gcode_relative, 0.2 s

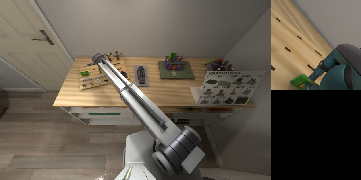R 744 503 74, 0 1 -100, 95 30 1, 0, tips 20 35 124, 21 52 120, 5 29 74, -8 26 70, -17 29 63. Base. Head 0 57. Camera 24 173 799, 54 0 -84, 0 -100 0

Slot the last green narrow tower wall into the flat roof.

M100 (thumb) 1.5 4.9 -2.4
M100 (index) 0.0 2.9 1.0
